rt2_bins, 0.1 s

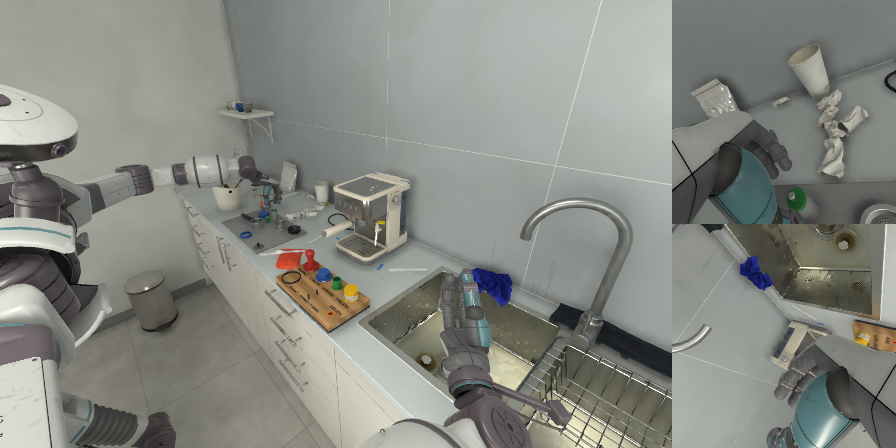R 682 -590 325, 52 48 70, 47 53 -71, 36, tips 21 30 153, 34 86 155, 9 86 155. L 861 545 100, 0 0 -100, -89 -46 -1, 51, tips 21 -22 154, 34 -94 155, 9 -94 155. Base. Camera 217 -811 696, 55 71 -45, 77 -63 -5

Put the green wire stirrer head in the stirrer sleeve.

0 128 128 128 128 128 128 178 128 128 128 128 128 128 128 128 128 128 128 122 129 130 128 169 128 127 128 128 129 128 128 129 128 128 128 128
